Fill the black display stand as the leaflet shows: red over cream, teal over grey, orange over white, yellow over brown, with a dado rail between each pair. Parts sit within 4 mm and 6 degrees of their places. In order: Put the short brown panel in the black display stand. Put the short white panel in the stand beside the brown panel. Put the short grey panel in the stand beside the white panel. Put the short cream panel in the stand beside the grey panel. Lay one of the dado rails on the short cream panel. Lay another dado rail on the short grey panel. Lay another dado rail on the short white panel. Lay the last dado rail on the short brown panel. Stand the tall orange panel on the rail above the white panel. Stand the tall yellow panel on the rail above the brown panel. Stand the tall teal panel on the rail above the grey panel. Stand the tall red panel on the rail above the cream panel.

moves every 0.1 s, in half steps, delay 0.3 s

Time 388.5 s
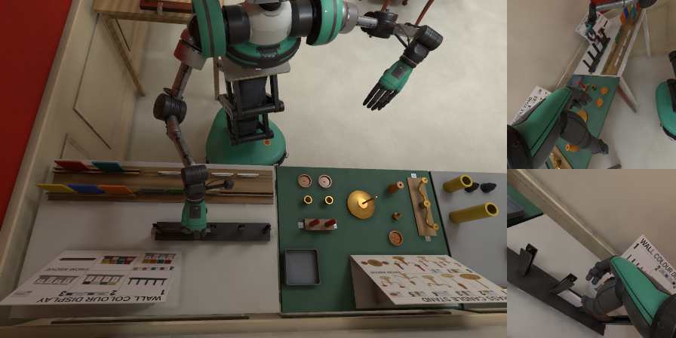C568 R480733289497600494504494400030t515524624i524569626m506569625r490540565l479538558e446716388 L629692401500600500563500578090t515506625i521401625m504401625r488400622l472400605e650691487

R394550582
R395550580505500498500
R397550581505502498500e450506603
R399548580505502498500e466510601
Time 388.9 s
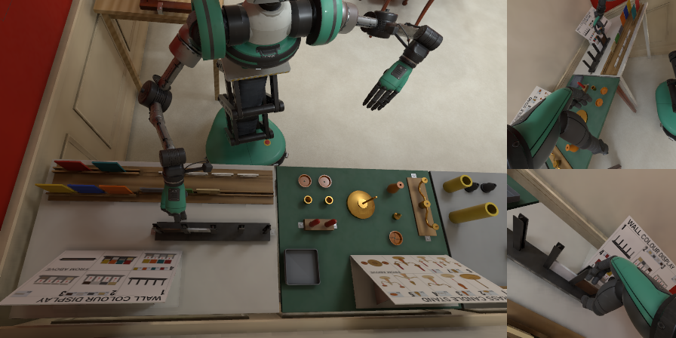C568 R462736304498600496503496400030t515524624i524569626m506569625r490540566l479539559e431717400 L628692401500600500563500578090t515506625i521401625m504401625r488400622l472400605e650691487

R408548574504502500500e481512591
R431544553
R458540531
R480526514
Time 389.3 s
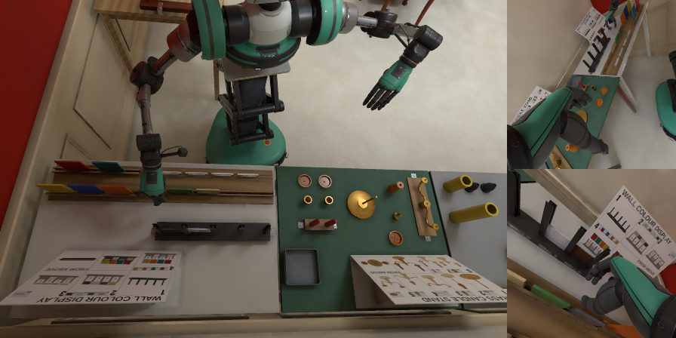C568 R441746320500600498502498400030t515524624i524569626m506569625r490540566l479539559e420718422 L629692402500600500563500578090t515506625i521401625m504401625r488400622l472400605e650691487

R493512506502500501500
hold
R500500500
R498502499t500502500i500496500m500497500
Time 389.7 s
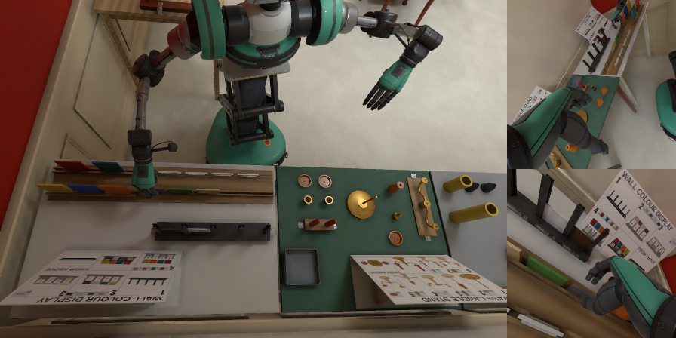C568 R433752326500600499502499400030t515524624i524569626m506569625r490540566l479539559e420720432 L629692402500600500563500578090t515506625i521401625m504401625r488400622l472400605e650691487

R498516499t500505500i500494500m500495500
R497532497i500494500m500495500
R496540499503500499500t500504500i500494500m500495500
R498534499t500504500i500494500m500495500
R500520500i500493500m500495500
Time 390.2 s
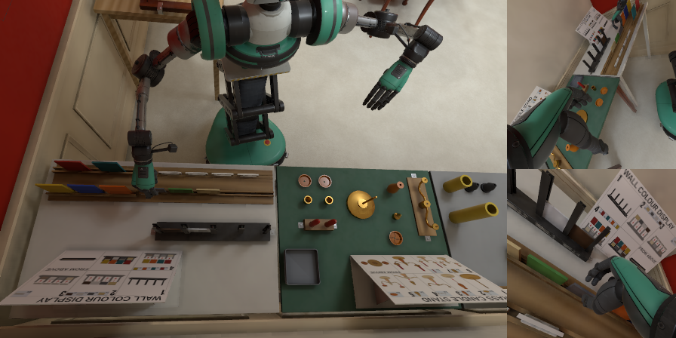C568 R433754326500600500502500400023t515527624i524565626m506566625r490540566l479539559e420721432 L629692402500600500563500578090t515506625i521401625m504401625r488400622l472400605e650691487

Rt500504500i500493500m500495500
Rt500504500i500493500m500495500
Rt499504500i500494499m500495500
Rt499504500m500495500
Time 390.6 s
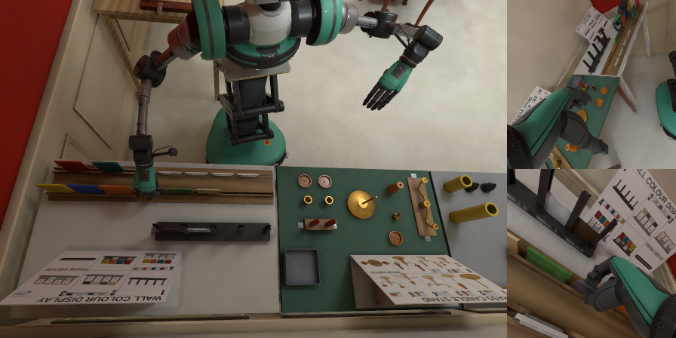C568 R433760325500600501502501400012t516532624i524558626m506560626r490540566l479539559e421722432 L628692401500600500563500578090t515506625i521401625m504401625r488400622l472400605e650691487

Rt499500500m500495500
Rt501507498i498495498m500498498r500500499
Rt502513495i497492497m500496496r500500497l500500498
Rt502519493i497491497m500495496
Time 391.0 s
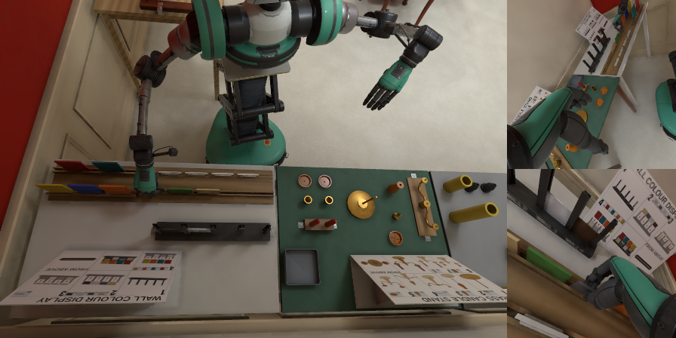C568 R433760325500600501502501400004t515534625i525553626m506554626r490540566l479539559e421722432 L629692402500600500563500578090t515506625i521401625m504401625r488400622l472400605e650691487

Rt502517494r500500497l501500497
Ri498489496r500500497
R500500500l501501498
R499496497r500500497l500500498
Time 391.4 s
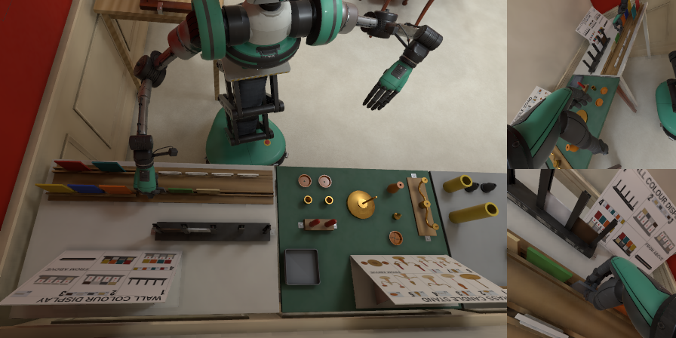C568 R433760325500600501501501400001t515536624i524552626m506553624r490540563l479539557e421722432 L629692401500600500563500578090t515506625i521401625m504401625r488400622l472400605e650691487

R501474498
R501446498i496490496r500501497l500500498
R503414497
R511398493
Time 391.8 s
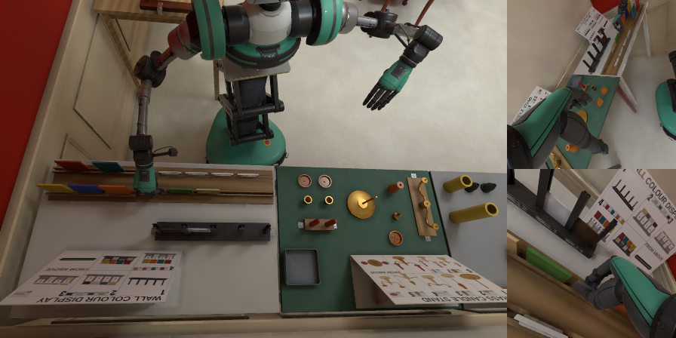C568 R433760325500600501501501400001t515536624i525551626m507553624r490540560l479540555e421722432 L628692401500600500563500578090t515506625i521401625m504401625r488400622l472400605e650691487

R545410478t503516494m499494497r500501498l500501498
R579434460498500499500
R604456445
R614466441r499501499l500501499
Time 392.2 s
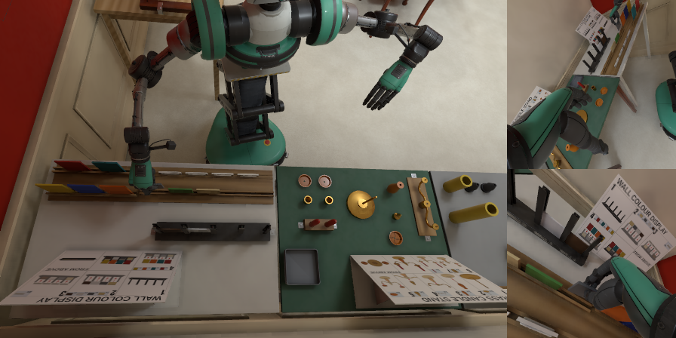C568 R435742324500600500501500400001t515536624i524551626m507553624r490541558l479540553e418718429 L628692402500600500563500578090t515506625i521401625m504401625r488400622l472400605e650691487

R617470439498500499500
R617470439e566506405
R620470438496500499500
R622470437
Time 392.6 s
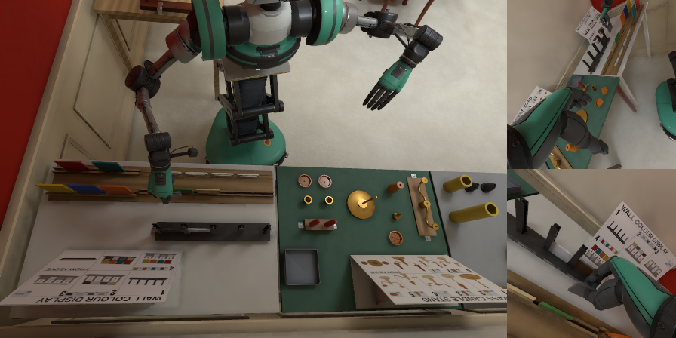C568 R456734313500600500502500400001t515536624i524551626m506553625r490542556l478541551e420713412 L629692401500600500563500578090t515506625i521401625m504401625r488400622l472400605e650691487

R621470439496500499500
R621470439
R616472441496500499500
R608474447
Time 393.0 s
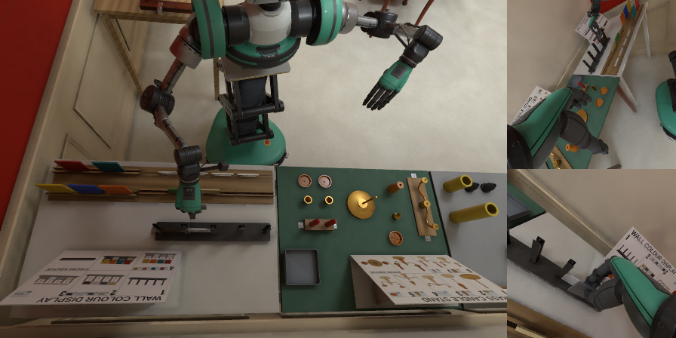C568 R480727300500600499501499400001t515536624i524551626m506553625r490542556l478541551e435714393 L628692401500600500563500578090t515506625i521401625m504401625r488400622l472400605e650691487

R579492461
R549508478
R521514491
hold
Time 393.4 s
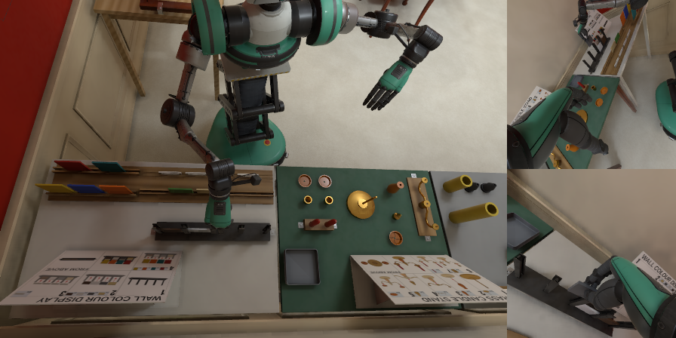C568 R503722289500600498501498400001t515536624i524551626m506553625r490542556l478541551e455710379 L629692401500600500563500578090t515506625i521401625m504401625r488400622l472400605e650691487

R500502500498500499500
hold
hold
R501500503498504499500
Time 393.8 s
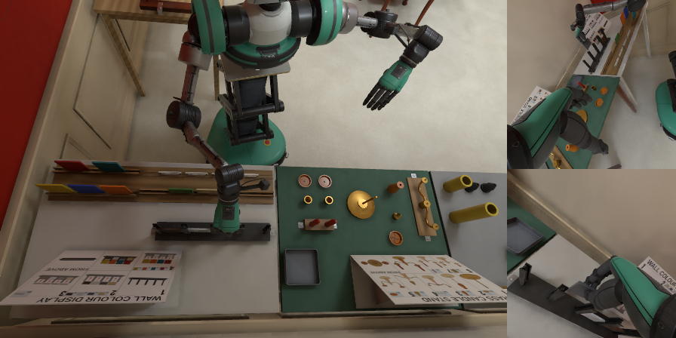C568 R507724287501600497501497400001t515536624i524551626m506553625r490542556l478541551e460708377 L628692401500600500563500578090t515506625i521401625m504401625r488400622l472400605e650691487

R500502504496510499500
R500502506496512499500
R500504506497512497500
R499504502
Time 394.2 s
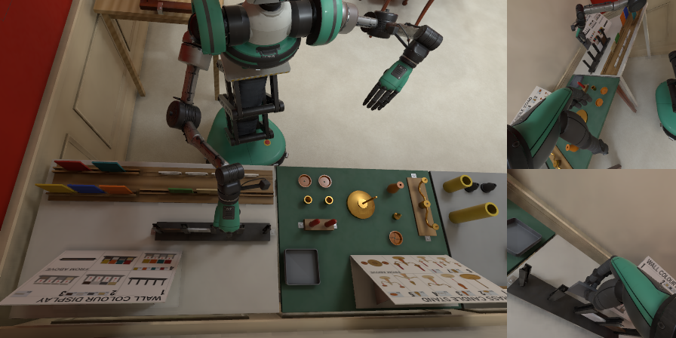C568 R507724287501600496499496400001t515536624i524551626m506553625r490542556l478541551e460709377 L629692401500600500563500578090t515506625i521401625m504401625r488400622l472400605e650691487

R500506500500504500500t504516494m500495498r500501500
R500506500
R501510503
R500512500
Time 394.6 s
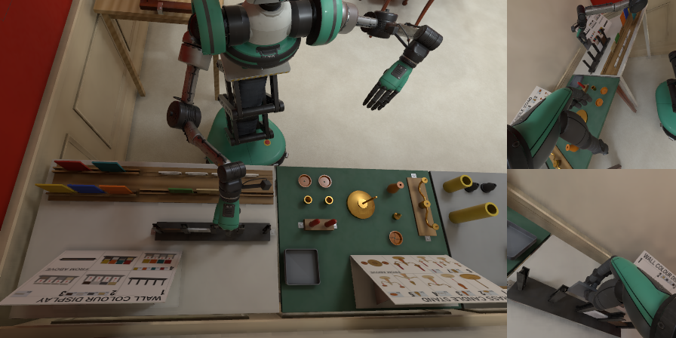C568 R507725288502600494493494400001t515536624i524551626m506553625r490542556l478541551e460711378 L629692402500600500563500578090t515506625i521401625m504401625r488400622l472400605e650691487

R498514499
R500516500
R500516500m499493497
R500510500
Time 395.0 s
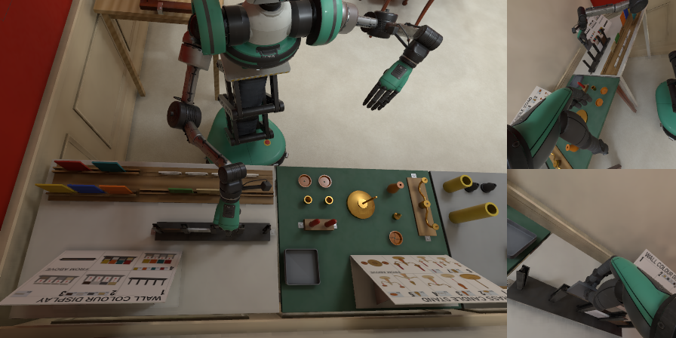C568 R507727288502600494492494400001t515537624i524551626m507554625r490543556l478541551e460711379 L629692401500600500563500578090t515506625i521401625m504401625r488400622l472400605e650691487

hold
hold
hold
R499504502497500501500
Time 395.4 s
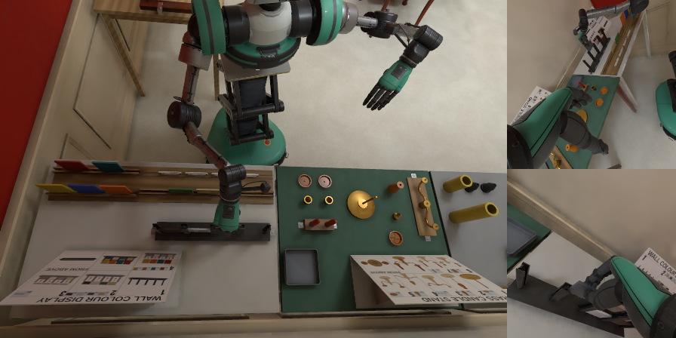C568 R507730288502600494492494400001t515536624i524551626m507553625r490543556l478541551e460712379 L629692401500600500563500578090t515506625i521401625m504401625r488400622l472400605e650691487

R501512503495500502500
R501522503
R500530500497500503500
R498546499
R500560500
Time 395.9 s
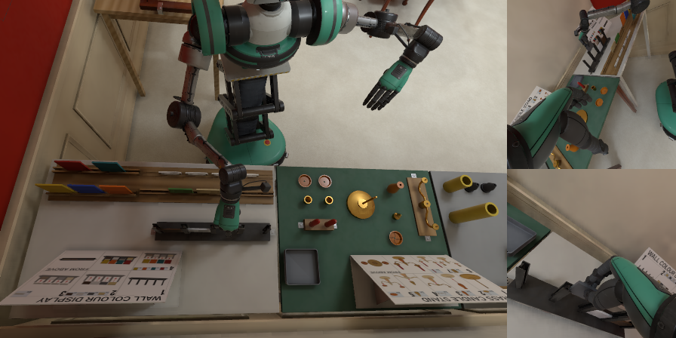C568 R507731288501600492492492401001t515536624i524551626m507553625r490543556l478541551e460713380 L629692401500600500563500578090t515506625i521401625m504401625r488400622l472400605e650691487

R499570502
R500570500
R500566500
R499558502
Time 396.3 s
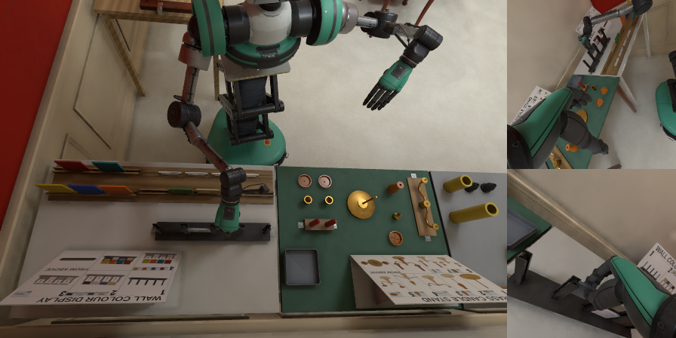C568 R507741288500600491492491401001t515536624i524551626m507553625r490543556l478541551e459716382 L629692401500600500563500578090t515506625i521401625m504401625r488400622l472400605e650691487

R499542502
R500526500
R498512499
hold
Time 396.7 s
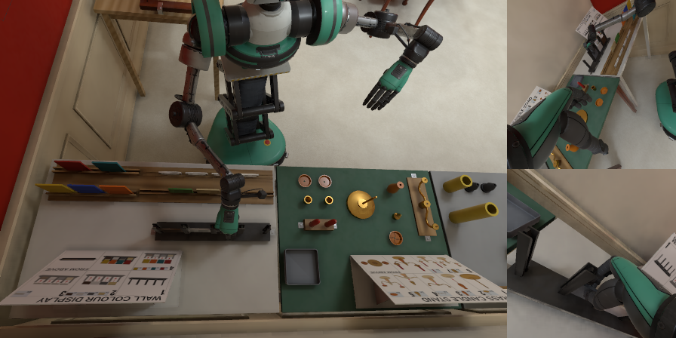C568 R507754288500600491492491401001t515536624i524551626m507553625r490543556l478541551e460720385 L629692401500600500563500578090t515506625i521401625m504401625r488400622l472400605e650691487

hold
R498500499t504512496i498492497m499495498
Rt501504499i499497499m500498499
Rt500499500i500501500m500501500
Rt500499500i500501500
Rt500499500i500502500m500502500
Rt500498500i500503500m500503500
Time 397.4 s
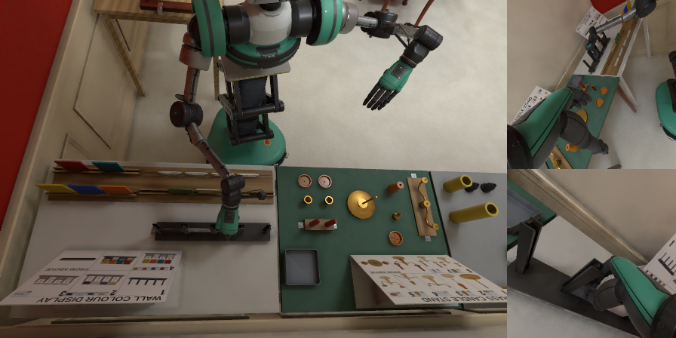C568 R507757288499600491492491401002t515536624i525552626m506554625r490543556l478541551e460721386 L629692402500600500563500578090t515506625i521401625m504401625r488400622l472400605e650691487

Rt500494500i500509500m500507500r500499501l500499501
R497494501t500489500i500513500m500512500r500500503l500499502
R497472501t500490500i499514499m500511500r500499504l500499506e492490493
R497444501t500495500i499509499r500497505l501499506e492482488
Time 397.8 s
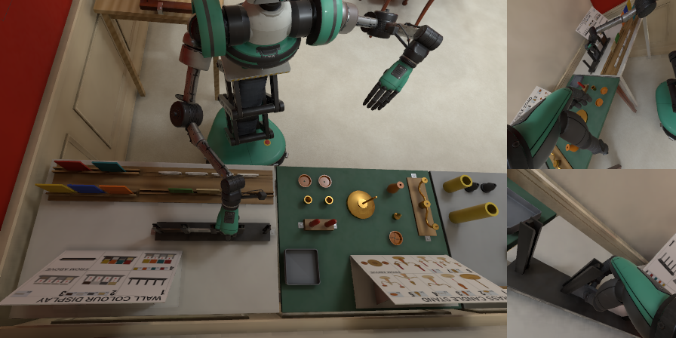C568 R507757288499600491492491401007t515533624i524555626m507557625r490543556l478541551e460721386 L629692402500600500563500578090t515506625i521401625m504401625r488400622l472400605e650691487

R497412503r500498506l501499509e491476484
R494402517501500498500t500501500i500501500l501499507e486478486
R474438552504498500500r500501503l500500503
R453492589508494501500r500500502l500500499
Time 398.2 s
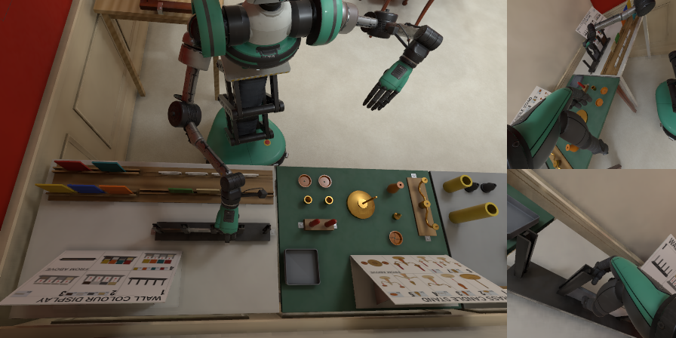C568 R507749288499600491492491401030t515523624i524569625m507569625r490540561l478540557e459719385 L629692401500600500563500578090t515506625i521401625m504401625r488400622l472400605e650691487

R440530612509490499500
R436540617509490499500
R439544616511492500500
R447542606510492502500
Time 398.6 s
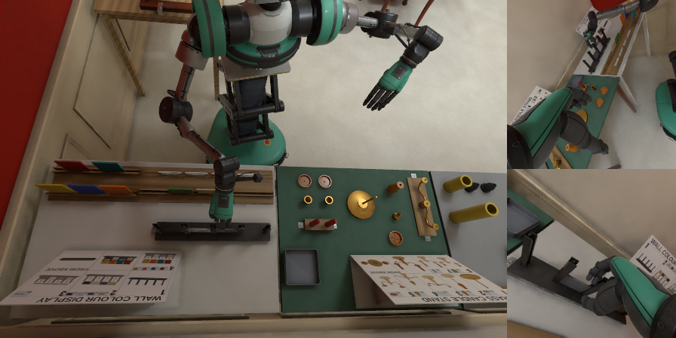C568 R500740300500600493495493400030t515524624i524570625m507569625r490540566l479539561e451719388 L629692401500600500563500578090t515506625i521401625m504401625r488400622l472400605e650691487

R463540576
R477538545504496500500e462490539
R490526520504498500500
hold
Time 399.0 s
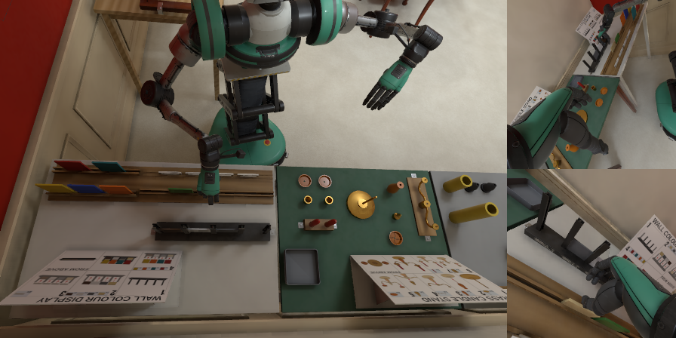C568 R489748323500600498500498400030t515524624i524569625m507569625r490540566l479539560e432721406 L628692402500600500563500578090t515506625i521401625m504401625r488400622l472400605e650691487

hold
hold
R498516499t500502500i500498500m500497500
R499530497t500504500i500496500m500495500
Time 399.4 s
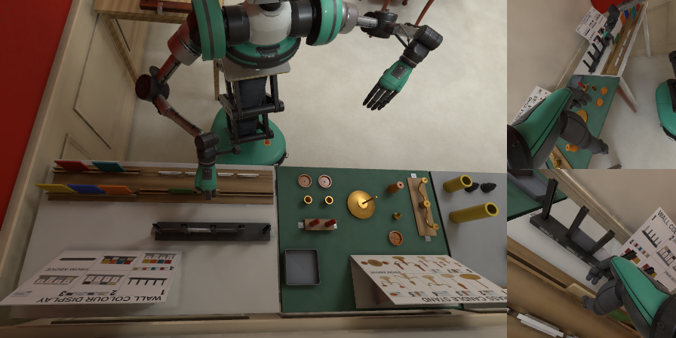C568 R487752327500600500501500400030t515524624i524570625m507569625r490540566l479539560e427720411 L629692401500600500563500578090t515506625i521401625m504401625r488400622l472400605e650691487

R499536497m500495500
R501530498t500504500i500496500m500495500
R500520500t500503500i500496500m500495500
R499508502t500503500i500496500m500495500
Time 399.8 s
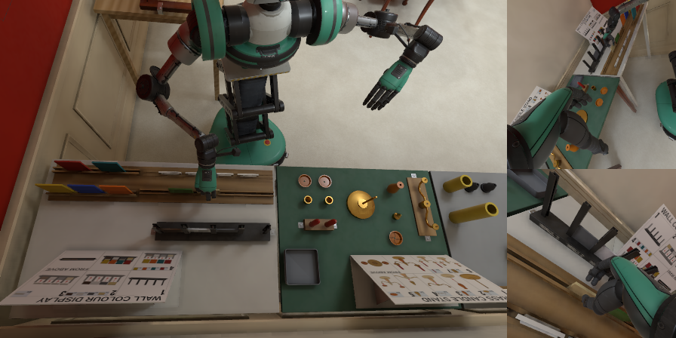C568 R487756326500600500501500400024t515527624i524567625m507565625r490540566l479539560e427721412 L629692402500600500563500578090t515506625i521401625m504401625r488400622l472400605e650691487

Rt500503500i500496500m500495500
Rt500503500i500496500m500495500
Rt500503500i500496500m500495500
Rt500504500i500496500m500494500
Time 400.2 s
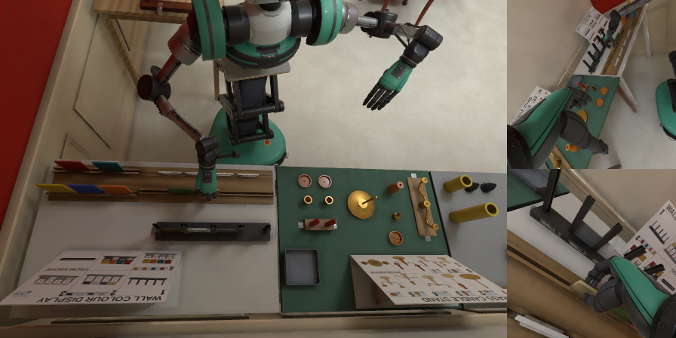C568 R487760326500600500501500400015t515531624i524562625m507559625r490540566l479539560e428722412 L629692402500600500563500578090t515506625i521401625m504401625r488400622l472400605e650691487

Rt500504500i500495500m500495500
Rt500504500i500495500
Rt500499500i500495500m500500499
Rt500502500i500499500m499497499
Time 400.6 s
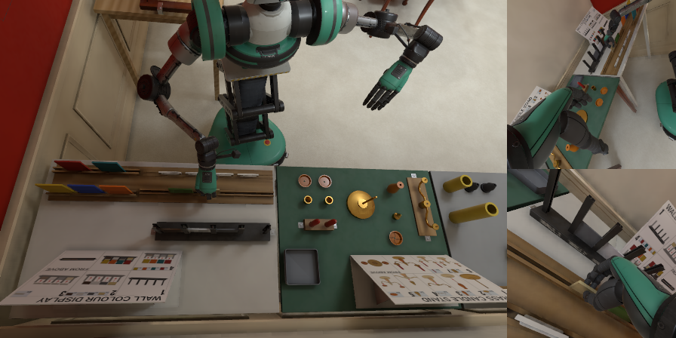C568 R487760326500600500501500400006t515534624i524557625m507553626r490540566l479539560e428722413 L629692401500600500563500578090t515506625i521401625m504401625r488400622l472400605e650691487

R500496500t500509497i499498498m499494497r500500499l500500498
R500476500t501516495i498496498m499491497r500500497l501500497
R503450497t502519493i498494497m499490495
R522428483t502517494r500500497l501501497
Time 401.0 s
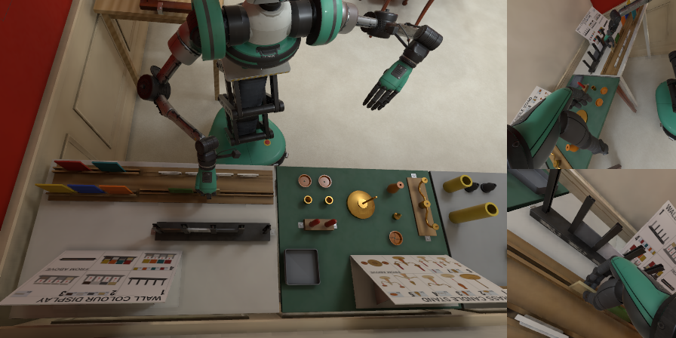C568 R487760326500600500501500400004t515534625i524553625m506553626r490540566l479539560e428722413 L629692402500600500563500578090t515506625i521401625m504401625r488400622l472400605e650691487

R544420463i499493497m499489494r500500497
R569426443498500499500l500500498
R585436427r500500497l500500498
R594442422497500501500
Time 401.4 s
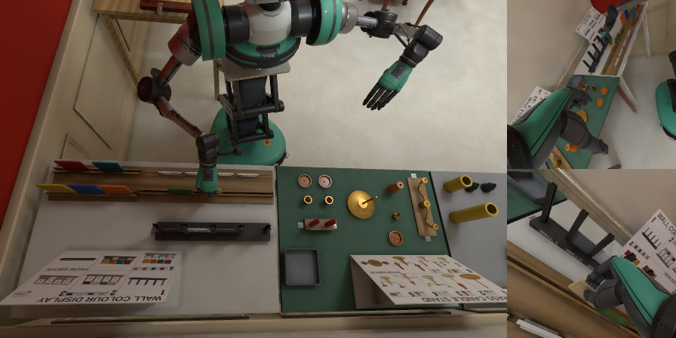C568 R489749324500600500501500400001t515537624i523553625m506552626r490540563l479540556e429721409 L628692402500600499563500578090t515506625i521401625m504401625r488400622l472400605e650691487

R594442422496500500500t501517494m499490495r500501497l500501498
R594444422
R591444423496500499500r500501498l500501498
R590446425496500499500
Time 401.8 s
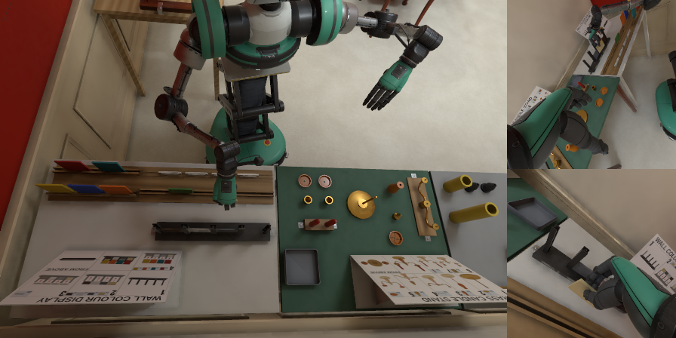C568 R507736309500600499501499400001t516536624i524553625m506551626r490540559l479540554e446720391 L629692401500600500563500578090t515506625i521401625m504401625r488400622l472400605e650691487

R584452431
R560476450496500500500t500517494r499501499l500501499
R535500469
R514510486
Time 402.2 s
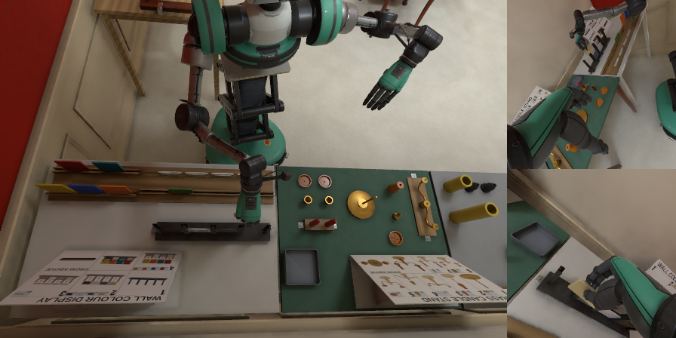C568 R525725294500600498502498400001t515536624i524553625m505551626r490541557l478541552e467711377 L629692401500600500563500578090t515506625i521401625m504401625r488400622l472400605e650691487

Rr500502499
hold
hold
R500500500497498501500
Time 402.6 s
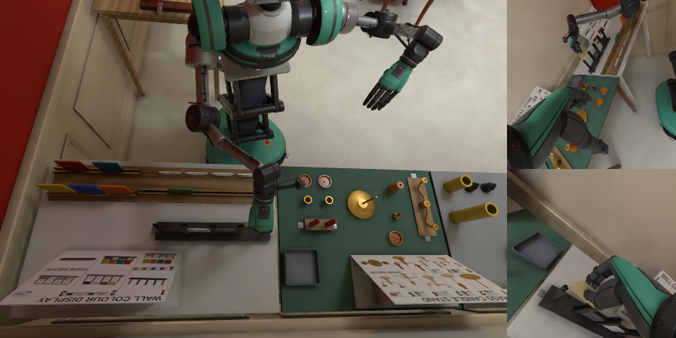C568 R532723288499600496502496400001t515536624i523553625m505551626r490542556l478542551e478705373 L629692401500600500563500578090t515506625i521401625m504401625r488400622l472400605e650691487

R500500500499494504500
R502502501499490504500
R501500503500490504500
R501502503500492506500
